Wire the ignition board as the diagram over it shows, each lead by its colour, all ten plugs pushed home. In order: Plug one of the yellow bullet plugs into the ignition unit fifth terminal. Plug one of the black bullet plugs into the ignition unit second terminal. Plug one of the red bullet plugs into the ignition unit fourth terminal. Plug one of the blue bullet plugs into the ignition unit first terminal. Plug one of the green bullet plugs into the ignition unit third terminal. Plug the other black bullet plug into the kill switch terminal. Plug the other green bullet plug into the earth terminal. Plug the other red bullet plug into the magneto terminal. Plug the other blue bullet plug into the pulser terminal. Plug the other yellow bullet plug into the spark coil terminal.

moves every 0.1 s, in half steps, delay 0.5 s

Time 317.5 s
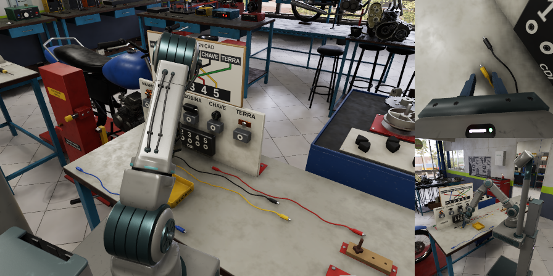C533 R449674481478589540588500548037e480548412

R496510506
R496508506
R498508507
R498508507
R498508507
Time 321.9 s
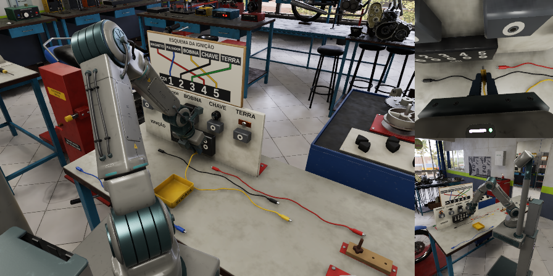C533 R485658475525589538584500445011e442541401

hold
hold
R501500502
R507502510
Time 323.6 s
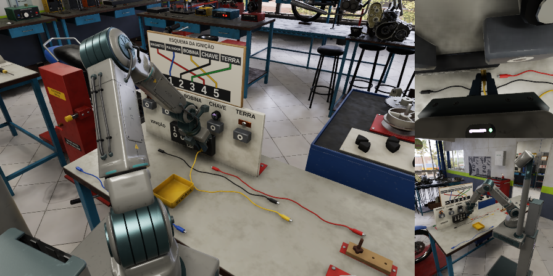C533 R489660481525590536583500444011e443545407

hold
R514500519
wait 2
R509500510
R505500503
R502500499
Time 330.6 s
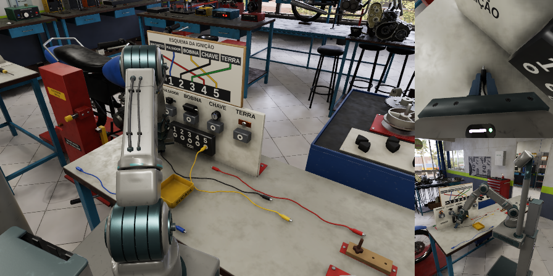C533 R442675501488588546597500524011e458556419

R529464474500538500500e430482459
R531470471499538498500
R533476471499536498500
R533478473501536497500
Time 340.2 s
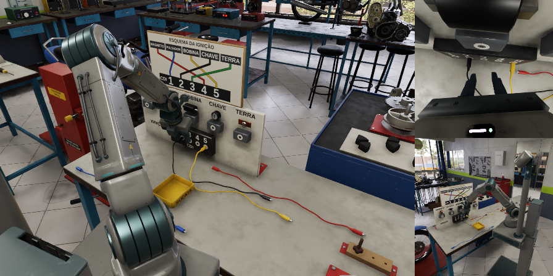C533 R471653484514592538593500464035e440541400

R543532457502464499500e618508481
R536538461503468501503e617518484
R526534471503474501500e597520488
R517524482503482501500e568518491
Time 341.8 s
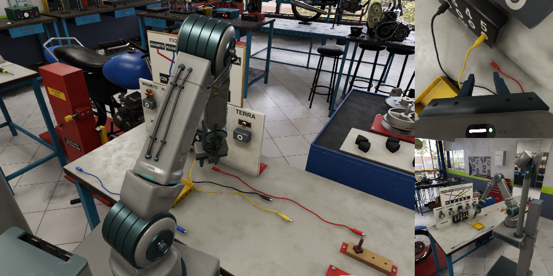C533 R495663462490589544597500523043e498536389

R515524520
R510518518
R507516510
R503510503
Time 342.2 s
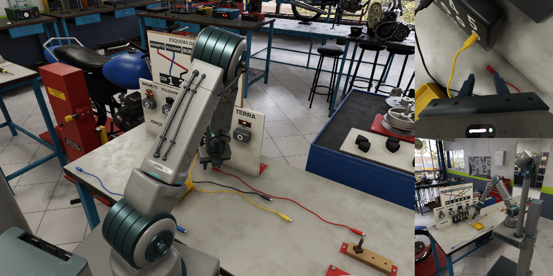C533 R498671467490590543597500523043e505543395

R502508499
hold
R500506500500500500500
hold
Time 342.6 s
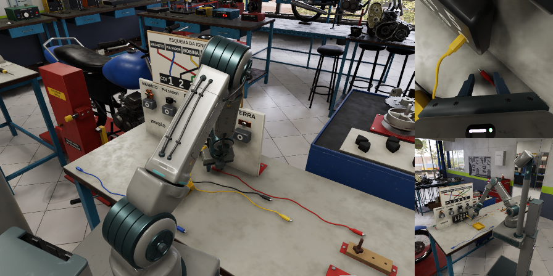C533 R501676472490589543597500523043e508549400

hold
R500504500499500498460
R500502500499500498460
R503502501499500498463
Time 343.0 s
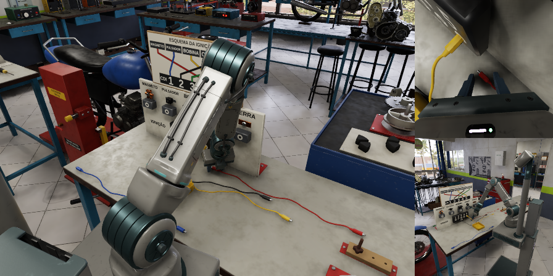C533 R502677472489589544597500523043e509550399

hold
hold
hold
hold
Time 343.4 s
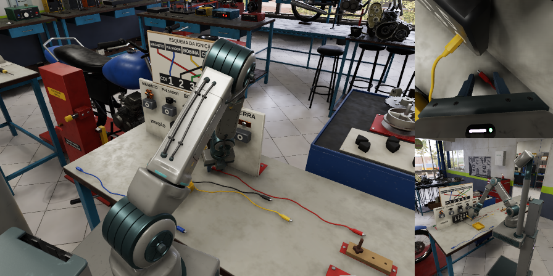C533 R501677472489589544597500524037e509550399

hold
R499498498
R496492493
R489480485500502500500
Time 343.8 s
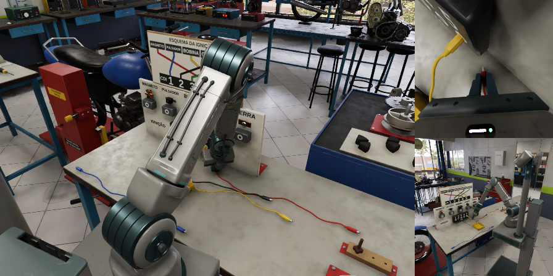C533 R501677472489589543597500524011e508549400

R484466476498504501500
R479452467494506500500
R475442460491512499500
R470436453487518498500
R466436448484524497500
R460444448482528497500e361454467
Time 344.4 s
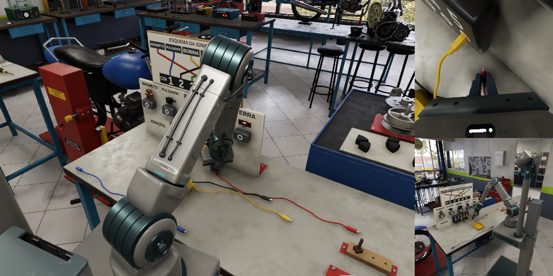C533 R500674470490589544597500523011e508548398

R456454453483532499500e386468465
R450468474487534500500e400484477
R441478500489534499500e405498491
R431490528496534499500e406512509
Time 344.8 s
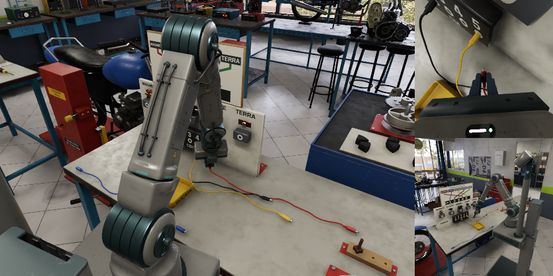C533 R494661460495593537599500511011e481533393

R434496549499536498500e408522521
R447500565506536498500e417530529
R467504574511534496500
R491506576515532495500
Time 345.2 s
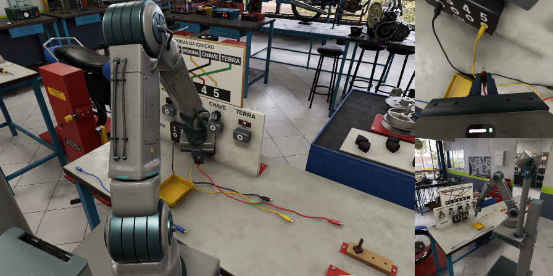C533 R485654454502596529600501492011e465529388

R509508573515528493500
R520514563515524493500
R523520552513520494500
R520522538511514494500
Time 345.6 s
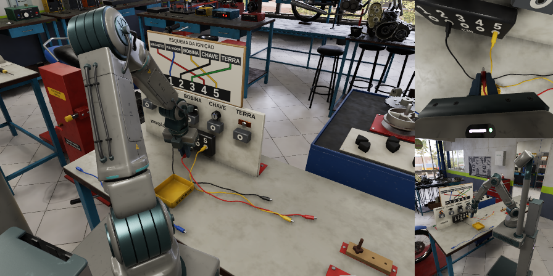C533 R474653464510596528595499468011e447532391

R517522526509510495500
R514518517505508496500
R509510510504506499500
R504504505502502499500
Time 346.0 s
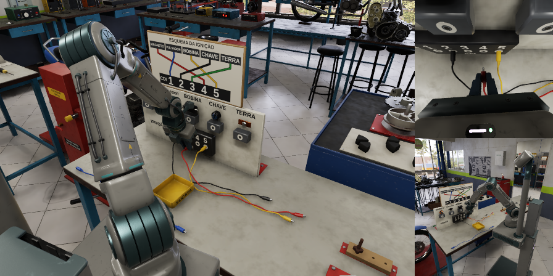C533 R475656478520592534587500450011e437541399

hold
hold
hold
hold
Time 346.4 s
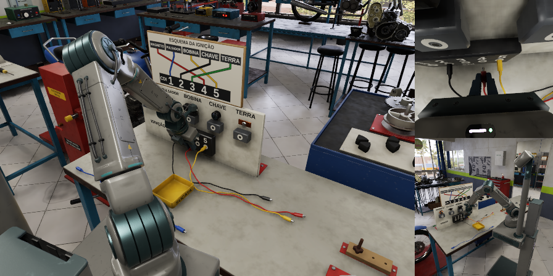C533 R478660483525589537583500444011e434547405

R503500503
R508498512
R513498521
R514498525
R514500525
R516500524
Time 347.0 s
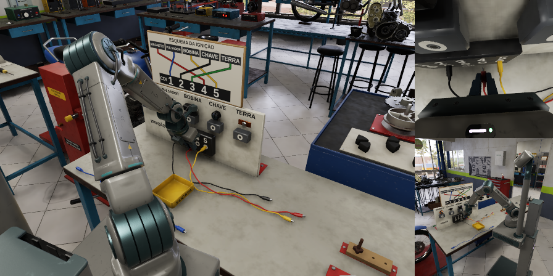C533 R479660483526589537583500444011e434547405

hold
hold
hold
R511500515
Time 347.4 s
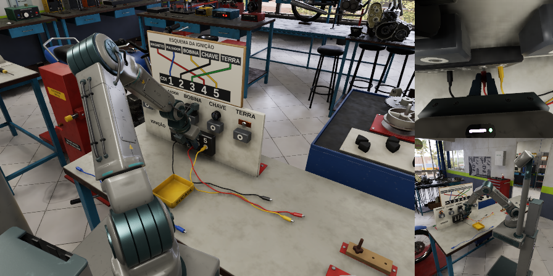C533 R480660486525590536583500444011e436549408

R512500519
hold
hold
hold
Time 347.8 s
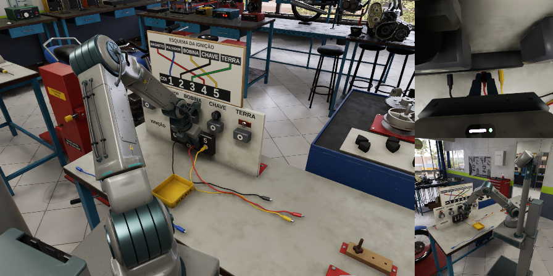C533 R481660488525590536583499444011e436550408

R507500510
R503500503
R502500499
R499500496
hold
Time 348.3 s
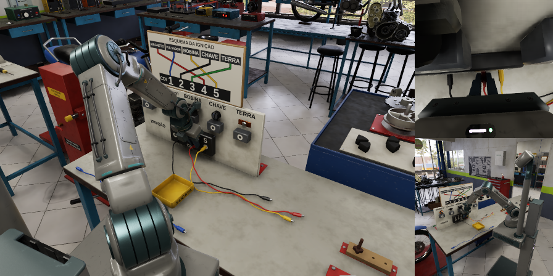C533 R481660488525590535583499444011e436550409

R501500496
hold
R499500496
hold
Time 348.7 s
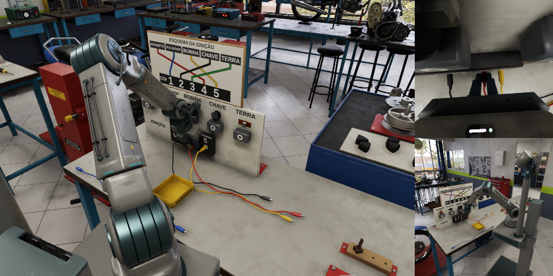C533 R481660488525590537583500444011e437549408

R501500496500502500513
R501500497
R502498499500500500500
R501500502
hold
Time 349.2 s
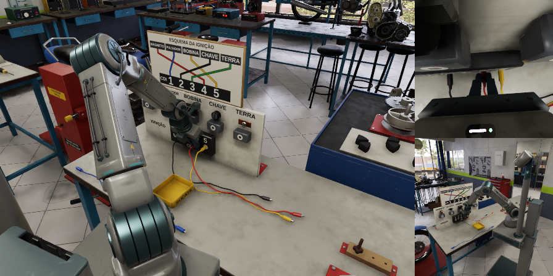C533 R481660488526589537583500444011e436549408

hold
hold
hold
hold
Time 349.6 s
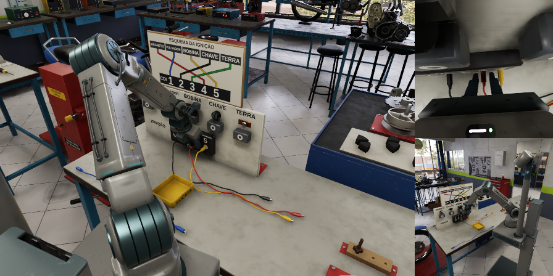C533 R481660487526589537582500443024e436549408

R499492496
R493482492
R483470487500496500500
R470464484500492500500
R450468482500484500500
R431478482500476500500
R414490486500468500500
R404498489500462500503
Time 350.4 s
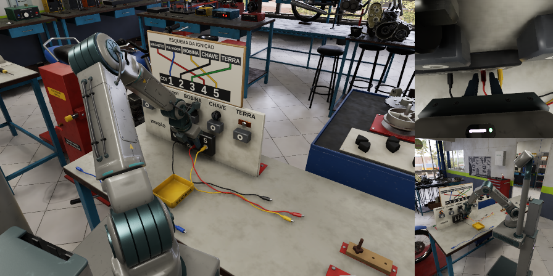C533 R481658487526589537582500443024e436548406

R400502490500460500500
R398502489500458500500
R396502489500458500500
R395502487500458500500
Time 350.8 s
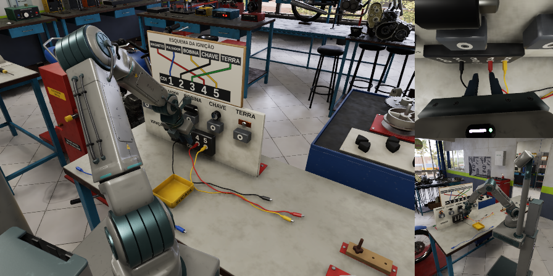C533 R469652483521589540589500455024e434541397

R395500487501460502500
R397500487501460502500
R397500487500458500500
R397500487500458500500
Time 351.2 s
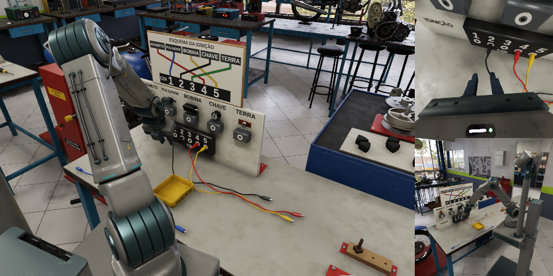C533 R449652481509589545598500482027e435537393

R395500487501458502500
R395500487501460502500
R397500487500460500500
R394502484500458500500e489512512
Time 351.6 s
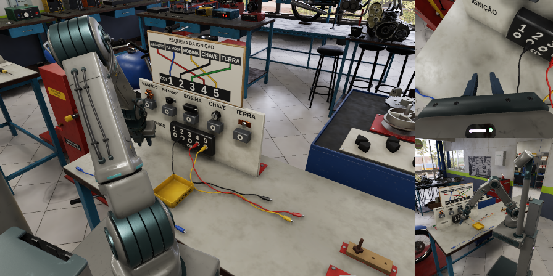C533 R428652478496589546600500510027e436536391

R396508485500458500500e491516518
R401514486501458502500e491522526
R403522485501458502500e492528534
R405530484499460503500
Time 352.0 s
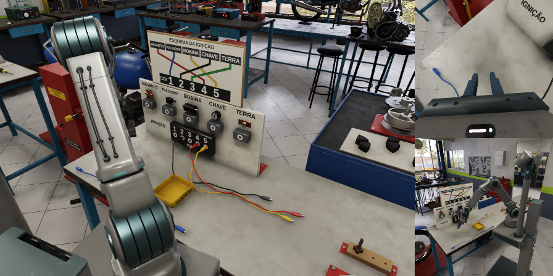C533 R410652476484589544594500535027e436536392

R414534486498462501500
R427532488500466500500
R446522490501476502500
R464514493501484502500
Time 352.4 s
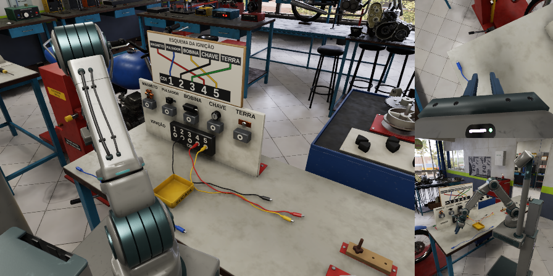C533 R389654473472589537580499560027e434540395

R484506497
hold
hold
hold
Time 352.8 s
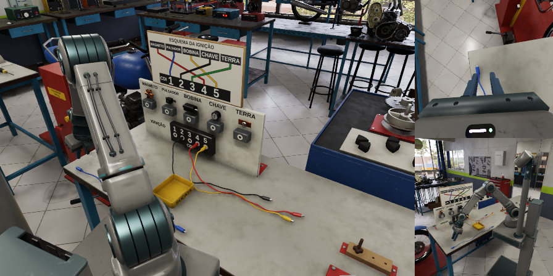C533 R371660470463589528561500579027e431547403

hold
R500512500
R498526501
R498542501
R498550501
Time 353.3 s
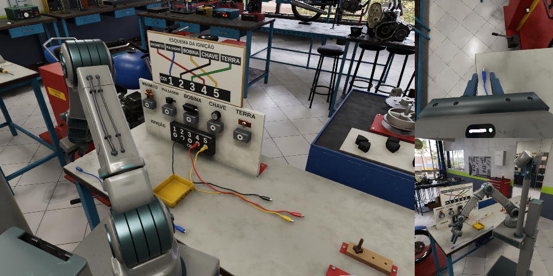C533 R367662469461588526555500583027e430549405

R499548498
R498540501
R498530501
R502524499
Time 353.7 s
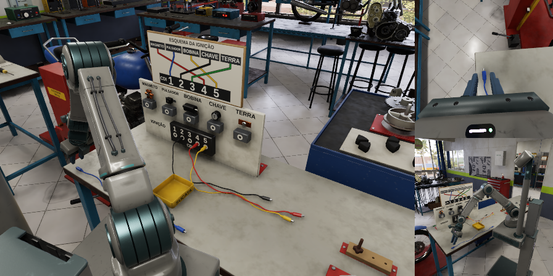C533 R366667469461588526555500583027e430552407

R502514499
R502508499
hold
hold
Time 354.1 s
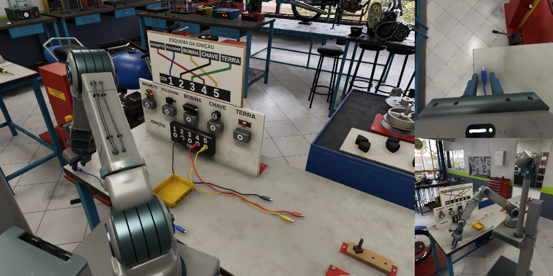C533 R366674469461588526555500583027e429556411

R500504500499500498473
R500502500
R503502501
hold
R502502499
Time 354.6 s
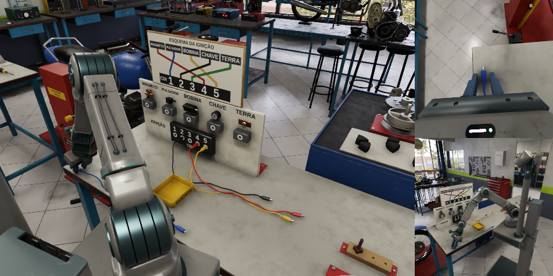C533 R366677469461588526555500583027e429558413

hold
hold
hold
hold
